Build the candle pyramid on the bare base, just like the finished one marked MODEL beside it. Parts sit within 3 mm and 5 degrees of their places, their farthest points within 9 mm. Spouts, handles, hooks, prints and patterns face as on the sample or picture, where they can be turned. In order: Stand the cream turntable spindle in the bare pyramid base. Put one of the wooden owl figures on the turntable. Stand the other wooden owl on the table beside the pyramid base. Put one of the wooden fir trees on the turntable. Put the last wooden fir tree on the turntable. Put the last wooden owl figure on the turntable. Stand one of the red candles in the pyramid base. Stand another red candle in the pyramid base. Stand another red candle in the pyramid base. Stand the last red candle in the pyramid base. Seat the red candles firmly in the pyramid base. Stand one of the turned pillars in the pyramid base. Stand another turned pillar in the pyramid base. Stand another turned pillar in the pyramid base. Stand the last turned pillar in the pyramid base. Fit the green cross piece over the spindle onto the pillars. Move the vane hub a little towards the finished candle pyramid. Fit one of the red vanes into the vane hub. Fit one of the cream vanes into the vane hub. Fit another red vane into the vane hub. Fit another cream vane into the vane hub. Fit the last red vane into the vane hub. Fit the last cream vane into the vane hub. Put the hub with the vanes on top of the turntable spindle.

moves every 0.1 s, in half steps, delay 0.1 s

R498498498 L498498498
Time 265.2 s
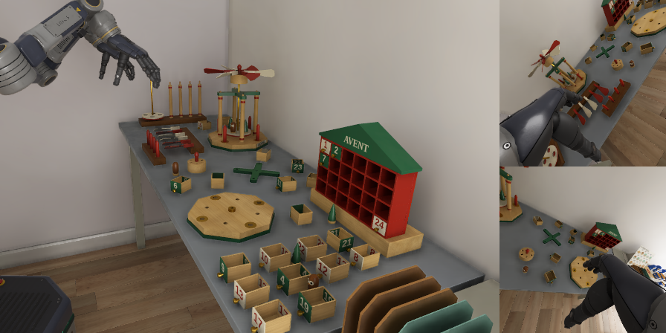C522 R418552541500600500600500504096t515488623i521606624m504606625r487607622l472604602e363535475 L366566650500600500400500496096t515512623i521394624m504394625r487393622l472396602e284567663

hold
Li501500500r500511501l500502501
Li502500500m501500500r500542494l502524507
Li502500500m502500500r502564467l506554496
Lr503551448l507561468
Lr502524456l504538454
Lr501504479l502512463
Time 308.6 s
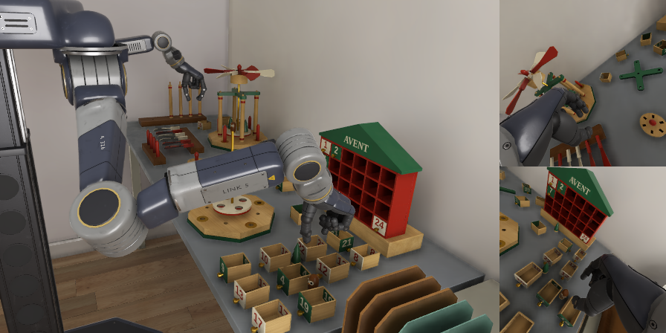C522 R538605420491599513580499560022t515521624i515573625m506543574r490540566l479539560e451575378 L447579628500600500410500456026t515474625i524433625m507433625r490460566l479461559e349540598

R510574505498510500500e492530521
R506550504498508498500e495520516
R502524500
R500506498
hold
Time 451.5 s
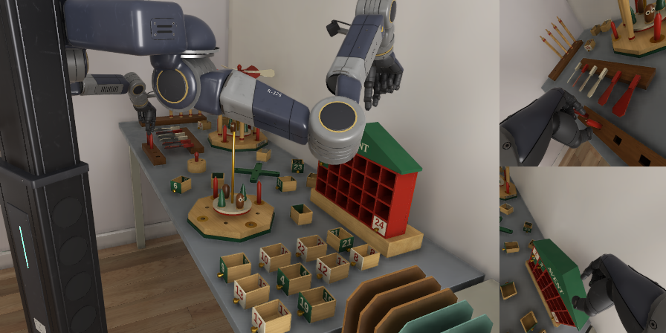C522 R577550489500600500557500582022t515521624i515573626m507543574r490540566l479539559e538547411 L401618637500600500494500400014t515473624i515433625m506456573r490460565l478460559e341560556

L500530498t500500501i500501501m500500501r500500501l501500501
L500524498t500499500i500502500r499500500l501500500e506504502
L498516498t500500501r500500501
Lt500496500i500505500
Li500504500
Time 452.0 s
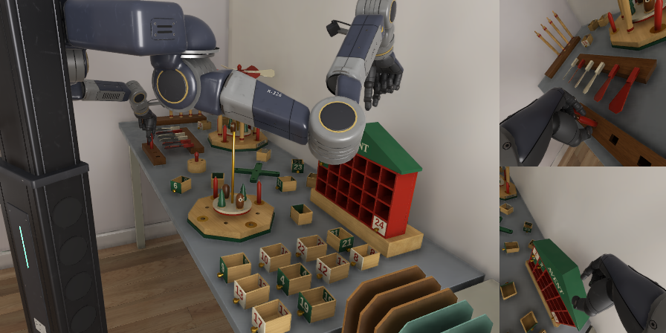C522 R577550489500600500557500582022t515521624i515573626m507543574r490540566l479539559e538547411 L401625637499600500494500400012t515472624i516434625m506456574r490460566l479461559e343562556

Lt500496500i500504500
Lt500496500i500505500
hold
Lt500496500i501504500
Lt500499500i500501500
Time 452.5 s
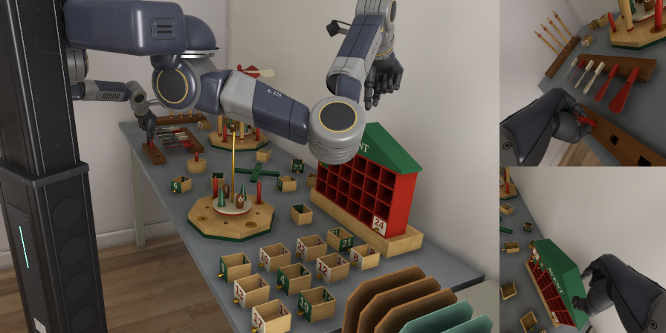C522 R577550489500600500557500582022t515521624i515573626m507543574r490540566l479539559e538547411 L401625637500600500494500400003t515467624i516441626m506456574r490460566l479461559e343563556

Lt500495498i501505498m500500499r500500499
Lt500491497i501510496m500500497r500500497l500500498
L500498498t501487496i502513495
L500482498t502484494i503516494m500500497r500500497l501500497
L500464500t502483494m500500497r500500497
L498458500t502483494i503516494m500500497r500500497l501499497
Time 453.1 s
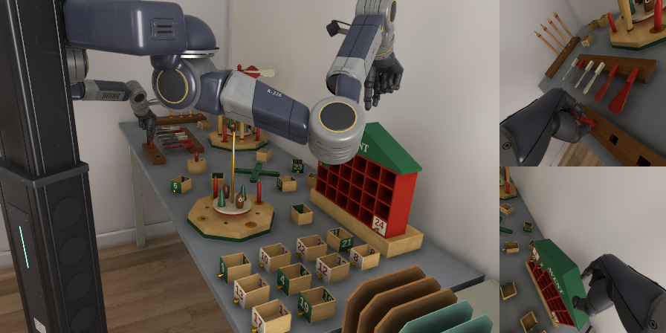C522 R577550489500600500557500582022t515521624i515573626m507543574r490540566l479539559e538547411 L402623636500600500494500400001t515465624i516443625m506456571r490460563l479461557e342562556

L498464498i502517493m500500497r500500497
L498480498m500500497r500500497l500500498
Lm500500497l500500498
L498498500m500500497r500499497l500500498
hold
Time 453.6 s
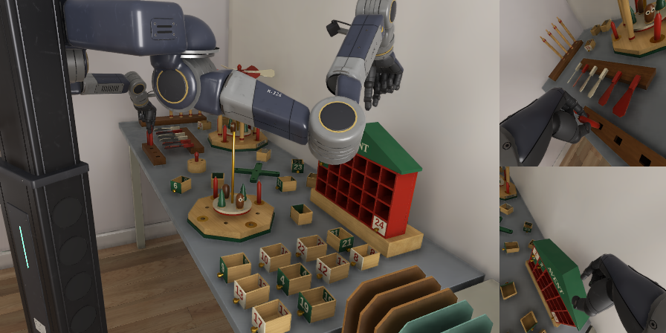C522 R577550489500600500557500582022t515521624i515573626m507543574r490540566l479539559e538547411 L401616637500600500494500400001t515465624i516442625m506456567r491460559l479460554e341559556

L500494498m500500497l500499499
L509474493498496498500
L519448485496492496500m500499498r499499499l500499499e503476512
L530424480494490494500e507464519
L536408477495488492500e512460523
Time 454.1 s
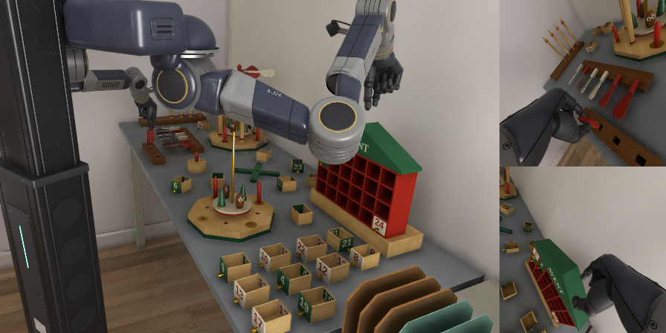C522 R577550489500600500557500582022t515521624i515573626m507543574r490540566l479539559e538547411 L404611635501600499497499400001t515465624i516442625m506456563r490459557l479459552e342557558

L538402475495486492500r500498499l500499499e516456525
L538406471494488494500
L543414457494496494500
L546424443496504494500
L550440430498516498500e505474508
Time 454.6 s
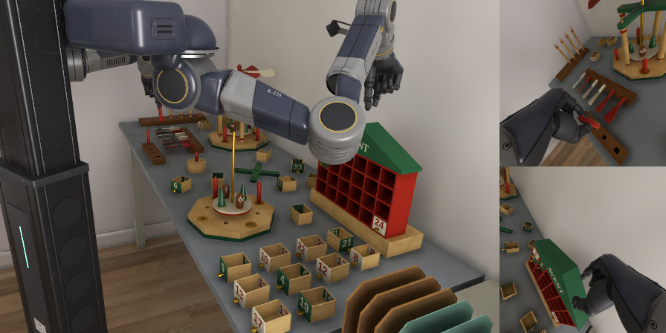C522 R577550489500600500557500582022t515521624i515573626m507543574r490540566l479539559e538547411 L415586627509599494507494400001t515465624i516442625m506455563r490457556l478458550e345546563

L550456418500524500500e504478506
L551468410500530500500e504488504
L549478408500536500500e508492505
L549482406502538502500e512494507
L549482406502536502500e517494511
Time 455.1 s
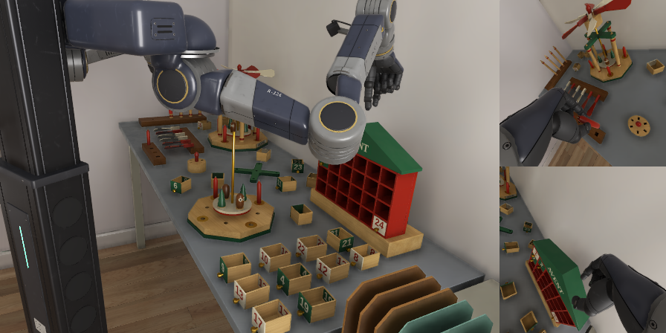C522 R577550489500600500557500582022t515521624i515573626m507543574r490540566l479539559e538547411 L429574605508599493483494402001t515465624i516442625m506455563r490457555l478458550e346541565

L549482406502536500500e519492512
L547482405502536500500e525490514
L547480405502536500500e537488517
L550482404502536500500e540488521
L549482406502536500500e550484522
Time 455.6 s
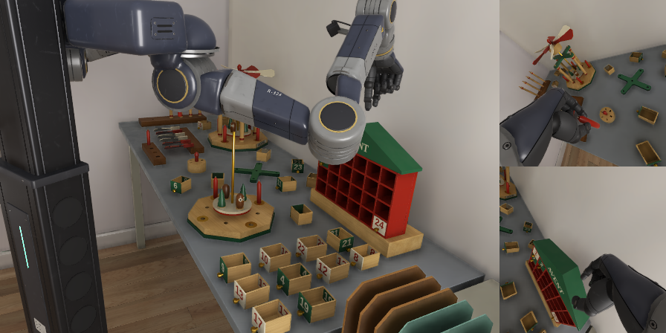C522 R577550489500600500557500582022t515521624i515573626m507543574r490540566l479539559e538546411 L443569579504600494451496413001t515465624i516442625m506455563r490457555l478458550e352539568

L549482406502536500500e556484522
L549480406502536500500e560482523
L547482405502536498500e569482517
L547480405502536498500e577482516
L547480405502536498500e581480510
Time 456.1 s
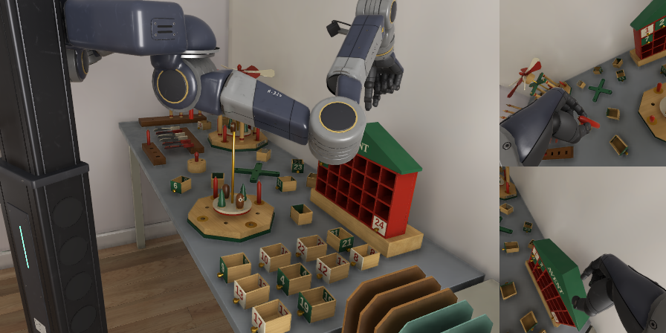C522 R577550489500600500557500582022t515521624i515573626m507543574r490540566l479539559e538547411 L457565553502600496424498435001t515465624i516442625m506455563r490457555l478458550e369533574

L547482405502536500500e586478507
L547482405502536498500t503483494e588478499
L547480405500536498500
L547480405500536498500
L547480405502536498500
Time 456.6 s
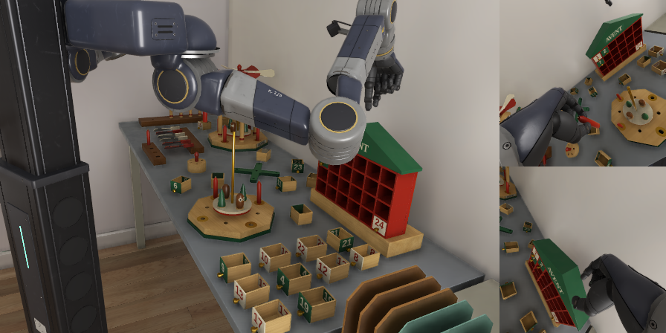C522 R577550489500600500557500582022t515521624i515573626m507543574r490540566l479539559e538547411 L471559527501600498407500464001t516465624i516442625m506455563r490457555l478458550e393527575

L545482405502534496500e586478473
L545482405502534496500
L545484407502536496500
L547496407500536498500
L549514414500532498500e569510461
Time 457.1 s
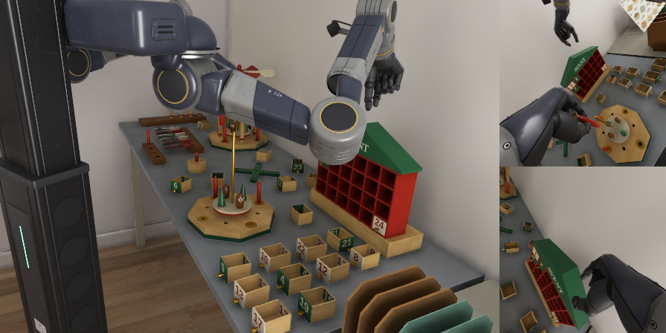C522 R577550489500600500557500582022t515521624i515573626m507543574r490540566l479539559e538547411 L485555501502600500400502498001t516465624i516442625m506455563r490457555l478458550e418522566

L543546433500522496500e553524468
L536576455500512498500e538540477
L528596478e523550486
Re500500500 L520604496500498498500e508554495
L516606501498494498500e502556498
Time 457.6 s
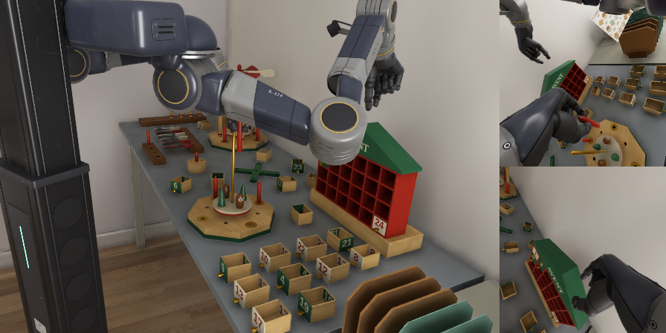C522 R577550489500600500557500582022t515521624i515573626m507543574r490540566l479539559e538546412 L497570484503600500401502516001t516465624i516442625m506455563r490457555l478458550e432530558

L514606501498494500500e502560494
L516606499500494500500e505558490
L516606499e503558488
L516602499500496500500e503556484
L514596501500494500500e503552482
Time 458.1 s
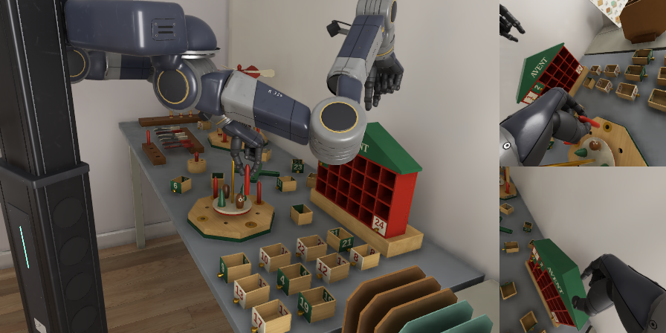C522 R577550489500600500557500582022t515521624i515573626m507543574r490540566l479539559e538546411 L502599484502600500401503512001t516465624i516442625m506455563r490457555l478458550e433545556

L512576501e501542484
L506550498500498498500e501528488
L502524500
L500506500
hold
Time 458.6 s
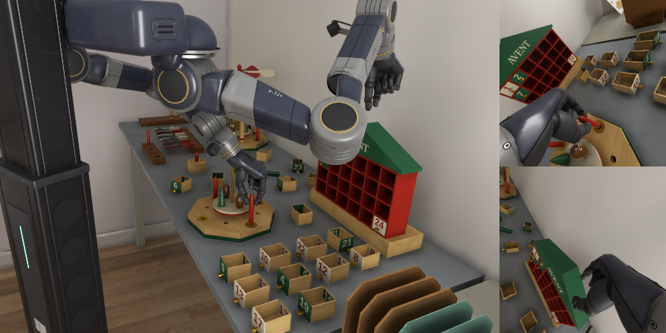C522 R577550489500600500557500582022t515521624i515573626m507543574r490540566l479539559e538546411 L505617484502600500400503509001t516465624i516442625m506455563r490457555l478458550e434555552

L496498500
hold
L496500500
L496504502502498500500
L498506502
L498506500500500500500
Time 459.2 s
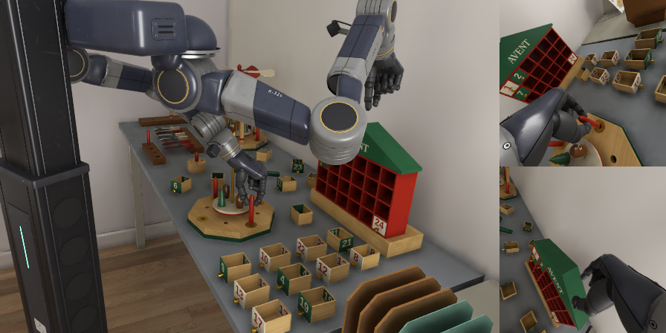C522 R577550489500600500557500582022t515521624i515573626m507543574r490540566l479539559e538546411 L505618485503600501400502508001t516465624i516442625m506455563r490457555l478458550e434555552

L498508498
L496510500
hold
L498500500
hold
hold
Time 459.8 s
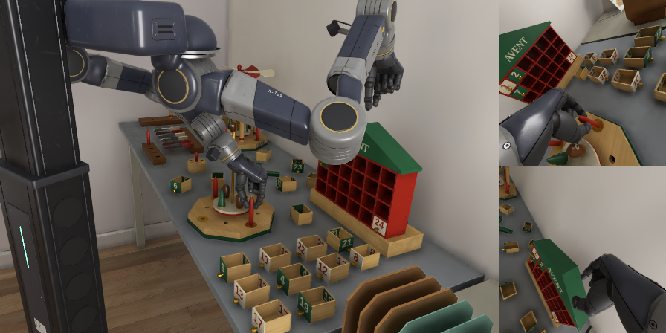C522 R577550489500600500557500582022t515521624i515573626m507543574r490540566l479539559e538546411 L505620485503600500400502508001t516465624i516443625m506455563r490457555l478458550e433556552

L498508500t504475490i505524489l500500501
L496516500t504472488i505527487
L494522502t504472487
L494528504i506528486
L494532504
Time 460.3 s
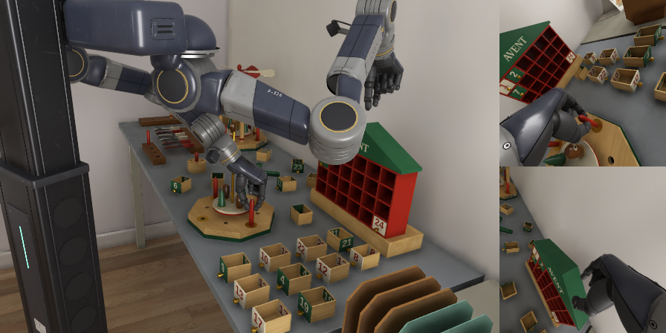C522 R577550489500600500557500582022t515521624i515573626m507543574r490540566l479539559e538546411 L505622484503600500400503509000t516464623i517442625m506455563r490457556l478458551e433558551

L494534504t502473488
hold
hold
hold
L494508502
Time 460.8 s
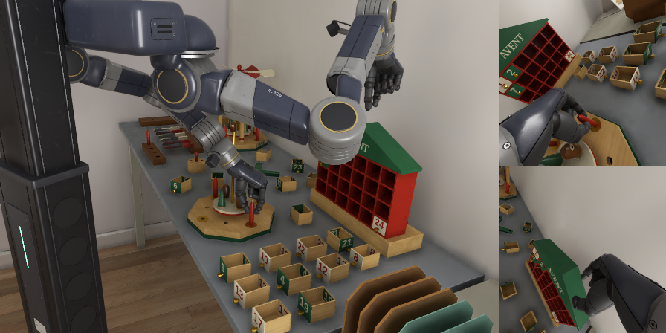C522 R577550489500600500557500582022t515521624i515573626m507543574r490540566l479539559e538547412 L505624485504600500400504508000t515464623i516442625m506455563r490457556l478458551e432559551

L496500500t502479492i504522491e506492498
L496500498t500493498i501508498
Lt500501500i500499500
Lt500502500i499498500
Lt500503499i500497499
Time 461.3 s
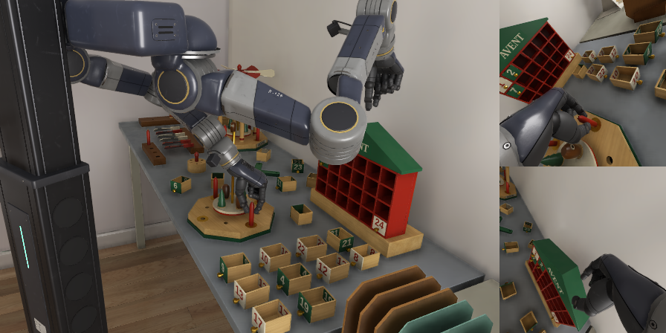C522 R577550489500600500557500582022t515521624i515573626m507543574r490540566l479539559e538546412 L505624485503600500400503508003t515466624i516441625m506455563r490457556l478458551e433558551

L496500500t500503500i500498500
Li500498500
hold
L498494500t500504500i499496500m500500502r500501502l500501501
L498472500t500506501i499494500m500501507r500502506l501502505
L498452500t500506501m500501505r500501504l500501503
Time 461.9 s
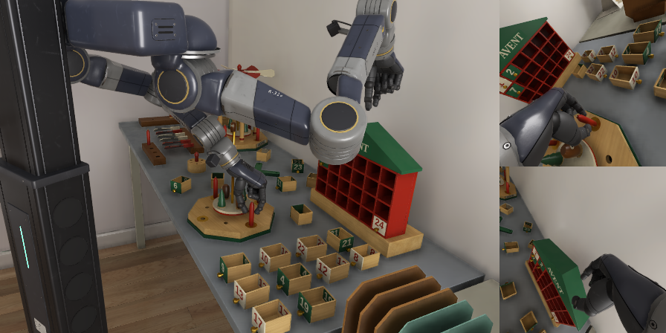C522 R577550489500600500557500582022t515521624i515573626m507543574r490540566l479539559e538546411 L505624485502600500400502508009t515469624i515437625m506455563r490457556l478458551e433558551

L496448500i500496500m500501507r500503504l501502505
L496456500m500500505r500502504l501501504e506472506
L496472500t500501500m500500505
hold
Lr500500502l500500501
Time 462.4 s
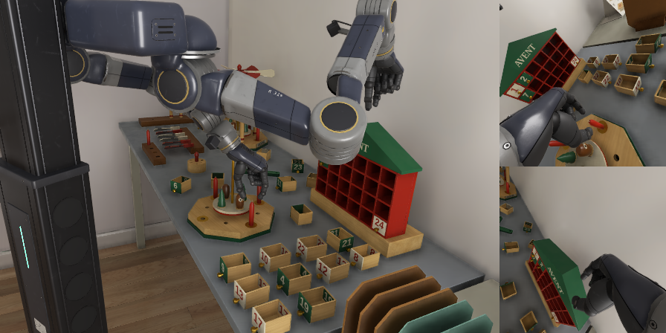C522 R577550489500600500557500582022t515521624i515573626m507543574r490540566l479539559e538546411 L505612485503600500400503508017t515475624i515430625m507456572r490461564l479461558e434552553

hold
Lr500499501
Lr500499501
hold
hold
L496500500
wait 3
L496472498500504498500
L494440494500508494500
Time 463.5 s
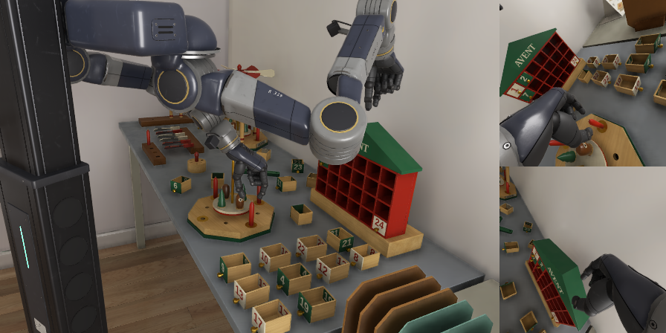C522 R577550489500600500557500582022t515521624i515573626m507543574r490540566l479539559e538546411 L505613485502600500400502508017t515475624i515430625m507456574r490460566l479461559e434552553

L495414492501510492500e501454512
L493402489499512492500e499448514
L493394489499512492500e497446514
L493392489499514492500e495448512
L493392489499514492500e493450512
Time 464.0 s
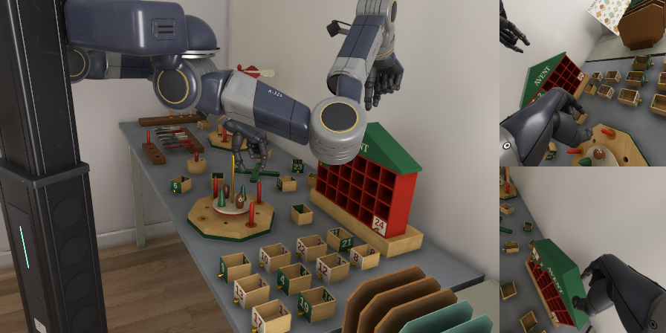C522 R577550489500600500557500582022t515521624i515573626m507543574r490540566l479539559e538547411 L504590483509600499402509518017t514475624i515430625m507456574r490460566l479461559e433541556

Re500500500 L488394493499512492500e491452509
L479402508499508492500e479454516
L466414529498504494500
L452450556500496498500
L442488576500486502500
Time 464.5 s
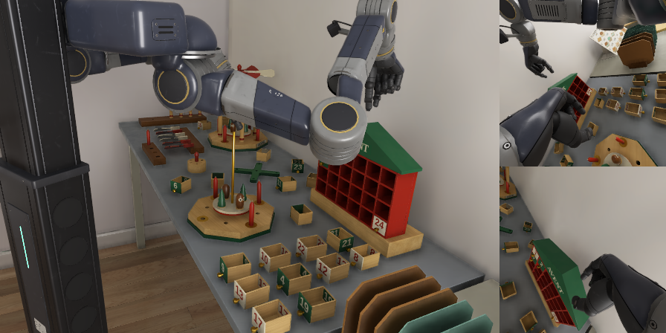C522 R577550489500600500557500582022t515521624i515573626m507543574r490540566l479539559e538546411 L500562484517599497405517527017t514475624i515430625m507456574r490460566l479461559e428528561

L437514583500482504500e416512546
L439526586500482506500e409512541
L439528584500482506500
L440528582502480506500
L439528584502480506500
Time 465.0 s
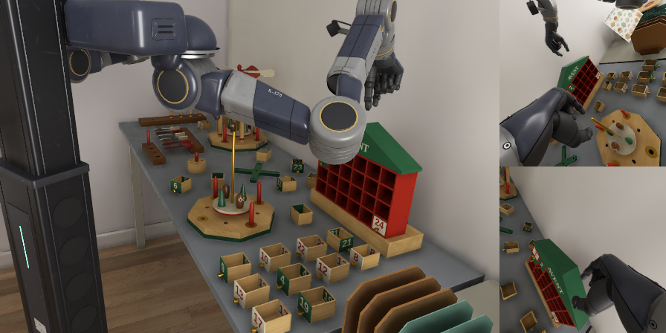C522 R577550489500600500557500582022t515521624i515573626m507543574r490540566l479539559e538546411 L484565507514599499402514512017t514475624i515430625m507456574r490460566l479461559e404531573

L441528584500482506500e397522510
L439528584500482506500e394520502
L439528584500480506500e394518494
L439528584500480506500e395522486
L441528584500482506500e397524478
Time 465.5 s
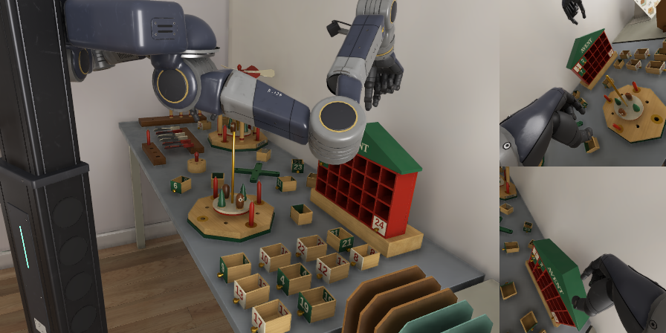C522 R577550489500600500557500582022t515521624i515573626m507543574r490540566l479539559e538546411 L468573530508600501401508493017t514475624i515430625m507456574r490460566l479461559e375538575

L441528584500482506500e406522471
L439526586500480504500e411518463
L439528586500480504500e421516460
L441528584498482506500e433518461
L441528584498482506500e441514461
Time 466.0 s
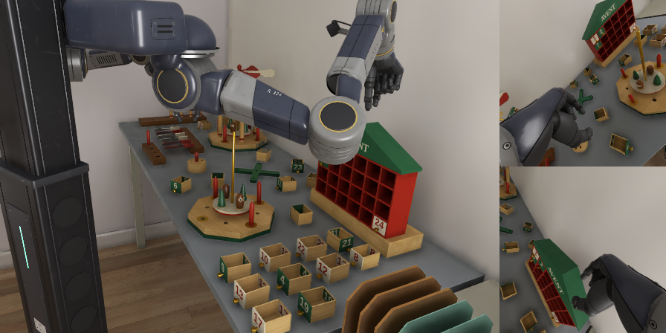C522 R577550489500600500557500582022t515521624i515573626m507543574r490540566l479539559e538546411 L451581554504600501403504475017t514475624i515430625m507456574r490460566l479461559e348544566

L439528584500480506500e447512462
L439528584500480506500e458508467
L441526586498482504500e468506471
L441526586498482504500e472510474
L441528584498480504500e483508481
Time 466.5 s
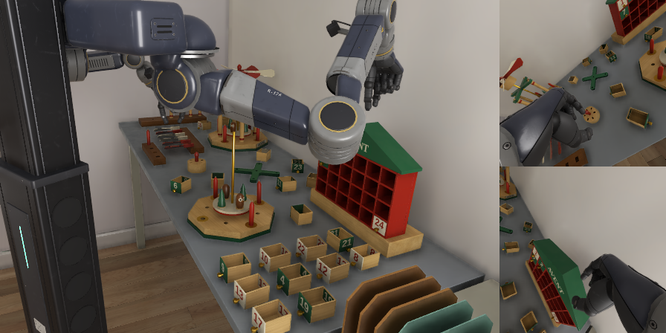C522 R577550489500600500557500582022t515521624i515573626m507543574r490540566l479539559e538546411 L435589577499600498409499458017t514475624i515430625m507456574r490460566l479461559e335547555

L441528584498480504500e487506485
L439526584498480504500e495504492
L439528584498482506500e496504496
L441528584498482504500e504506502
L441528584498480504500e506506504
